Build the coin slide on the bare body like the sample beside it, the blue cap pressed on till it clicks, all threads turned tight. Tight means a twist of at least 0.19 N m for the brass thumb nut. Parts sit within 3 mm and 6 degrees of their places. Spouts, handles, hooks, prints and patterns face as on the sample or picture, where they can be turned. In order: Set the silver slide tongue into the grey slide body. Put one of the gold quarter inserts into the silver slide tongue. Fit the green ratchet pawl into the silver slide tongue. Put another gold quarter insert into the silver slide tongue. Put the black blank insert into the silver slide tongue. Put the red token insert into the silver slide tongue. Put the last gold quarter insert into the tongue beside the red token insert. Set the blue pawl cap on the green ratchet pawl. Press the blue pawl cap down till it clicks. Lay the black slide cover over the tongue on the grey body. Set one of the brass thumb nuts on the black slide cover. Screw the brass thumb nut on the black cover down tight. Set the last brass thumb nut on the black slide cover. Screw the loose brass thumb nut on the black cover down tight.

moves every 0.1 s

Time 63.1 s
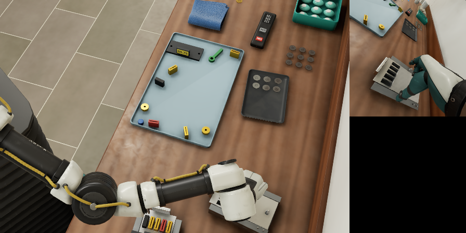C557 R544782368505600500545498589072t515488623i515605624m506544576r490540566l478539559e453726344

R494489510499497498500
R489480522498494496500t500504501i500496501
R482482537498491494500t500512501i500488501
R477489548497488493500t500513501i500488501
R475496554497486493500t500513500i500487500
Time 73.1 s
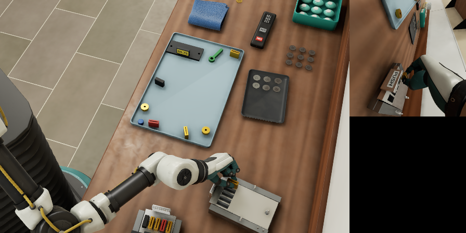C557 R538785380563572472544497590000t517537624i518557626m506545563r490543556l478542551e429743332

R500497500
hold
hold
hold
hold
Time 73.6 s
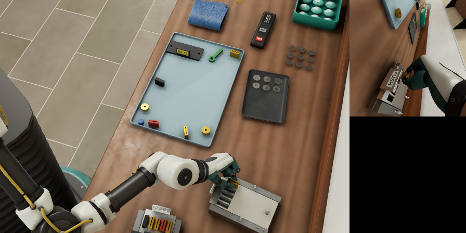C557 R539784379563572472544497590000t517537624i518557626m506545563r490543556l478542551e430743332

hold
R499500500
R499502500
R499504501t503516495i501482493
R499504501
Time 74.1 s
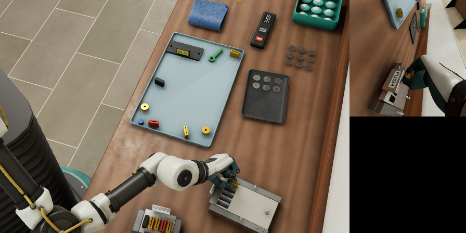C557 R538786379563572472544497590000t517536624i517557625m506545563r490543556l478542551e429744332

R499504500
R499503500
hold
Rt502518493i502484493
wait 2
Rt502514495i502487495
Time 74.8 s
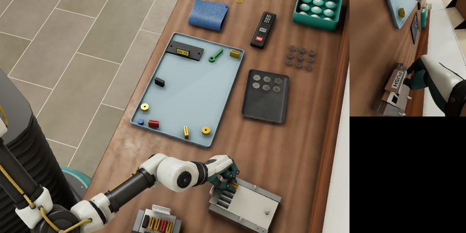C557 R538787379563572472543497590000t517536624i516557625m506545563r490543556l478542551e429745333

Rt501505499i501495499
Rt500499500i500501500
Rt500497500i500503500
R500499501t500497500i499504500
hold
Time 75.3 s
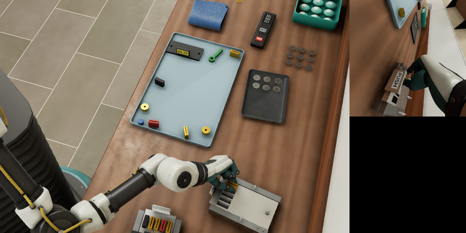C557 R538787379563572472544497590004t516532625i516558625m506545563r490543556l478542551e429745333

hold
Ri499504501
Ri499505501
hold
R500498501i499506501
R500492501i499506501
R499484501i499506501
R499478501i500501500m500499503r500499502l500499501
R499477501t499500500i500498500m500500504r500498506l501498505
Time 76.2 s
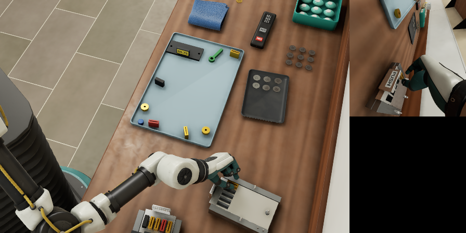C557 R538782379563572472543497590008t516532625i515564626m506544564r490543556l478542551e430742330

R499484501m500499504r500499505l500499503
Rm500500507r500499503l501498505
R499498500r500500502l500500503
Rm500500505r500500502
Rr500500502l500500502
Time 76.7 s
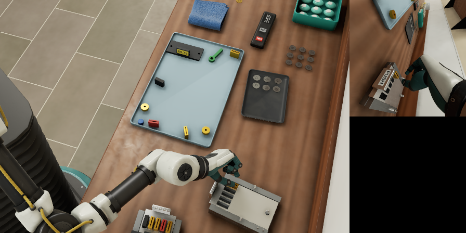C557 R538779379563572472543497590006t516532625i515562626m506543572r490541562l478540557e431739328

Rm500500502r500500502 B502500503
Rr500500502 B510502511
Rr500500502l501500501 B522504523
B533506534
Rr500499501l501499501 B540508542
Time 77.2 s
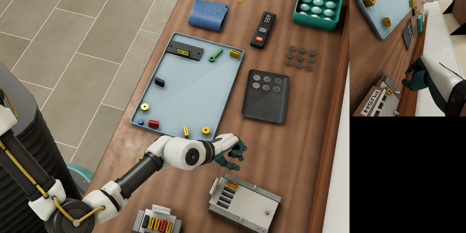C557 R544778396565572476538496593006t516532625i515562626m507543574r490541565l479540559e441740340

B542508545
B539508542
B531506534
R496496497500500499500 B521504523
B510502511
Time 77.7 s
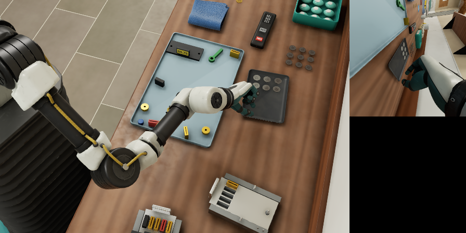C557 R556779440568572484525497597006t516532625i515562626m507543574r490540566l479539560e461739367

hold
hold
R499498499
hold
hold
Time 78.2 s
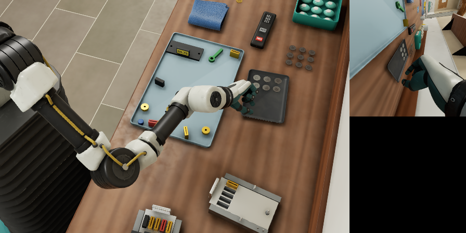C557 R556778439568572485525497597006t516532625i515562626m507543574r490540566l479539560e461739368

hold
hold
hold
R495496510500495500500t500497500i500503500
R491495521500489500500
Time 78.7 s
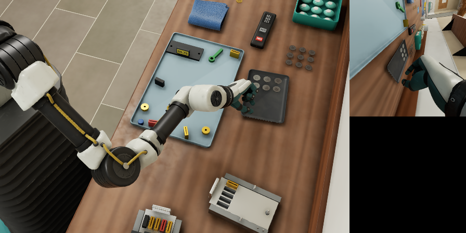C557 R555778441568572486522497597007t515531625i515562626m507543574r490540566l479539560e461739369

R487496532500484501500i500503500
R486498536499482501500
R486500538499481501500
R486500538500481501500
R485500538500480501500
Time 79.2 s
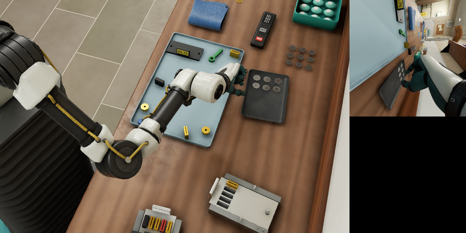C557 R549778460568573507492498600011t515529625i515565626m507544574r490540566l479539560e462744378

R485500537499480500500
R486499538499480500500
R486499538499480501500
R486499538500480501500
R486500538500480500500
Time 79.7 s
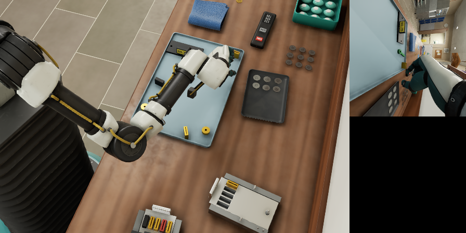C557 R542779480561573529458499591011t515529625i515565626m507544574r490540566l479539560e464748394

R486501538499481500500
R486503538499481500500
R486507538499481501500
R487512536499481500500
R489519529499485500500
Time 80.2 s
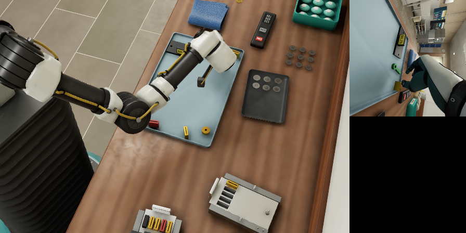C557 R535783500548574547430500571011t515529625i515565626m507544574r490540566l479539560e466747416

R492523519500490500500
R494516509500495500500
R497505502
hold
hold
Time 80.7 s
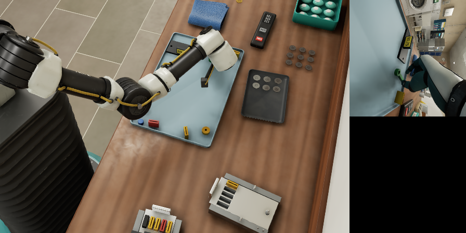C557 R533790505543574551424500564011t515529625i515565626m507544574r490540566l479539560e466746424

hold
R499503500
R499508500t499507500i500495500
R499510500
R499508500t500507500i501494500
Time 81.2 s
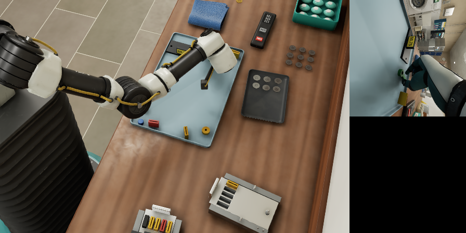C557 R533793505543574551424500565004t515533625i515562626m507544574r490540566l479539560e465745425

Rt500506500i500494500
Rt500506500i500494500
R499500499499500500500t500502499i500497499
R499500499t501507497i501493497m500500499r500500499l500501499
Rt502511495i502488495m500500497r500500497l500500497
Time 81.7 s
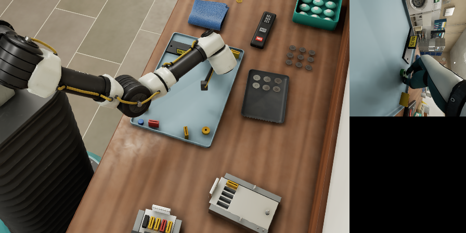C557 R533794506543574551424500564000t515537625i516559626m507544574r490540566l479539560e466745426

Rt502513495i503486495
Rm500500497r500500497l501500497
Rm500500497r500500497l501501497
Rm500500497
R499491496499501500500m500500497r500500497l500500498
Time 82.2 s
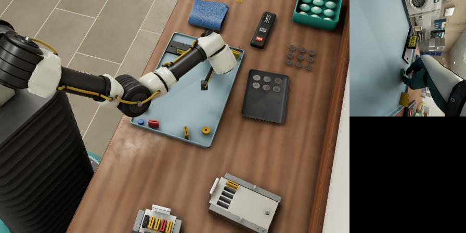C557 R533794506543574551424500565000t515538624i517558626m507544569r490540561l479540555e466745426

R500475491499504500500m500500497r500500497l500500498
R502464483500509500500t501509497i501488496m500500497l500500498
R502466472500515500500t501506498i500492497m500500497r500501498l500501498
R502474466500519500500t501507498i500491497m500500497
R502481465500520499500t502509497i501490496m500501498l500501499
